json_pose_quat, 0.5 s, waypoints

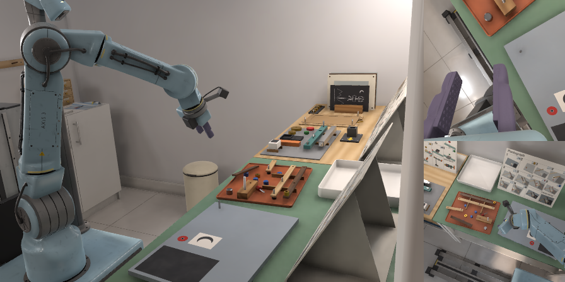R 346 361 248, 9 51 -85, 91 -38 -13, 36. Base. Camera 890 -628 559, -46 84 -28, 89 46 -7
{"arm": {"position": [0.346, 0.361, 0.248], "rotation": [0.198, -0.811, -0.520, -0.182], "gripper": 0.036}, "base": [0.000, 0.000, 0.000]}

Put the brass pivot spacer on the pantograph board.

{"arm": {"position": [0.374, 0.492, 0.191], "rotation": [0.297, -0.607, -0.706, -0.210], "gripper": 0.029}}
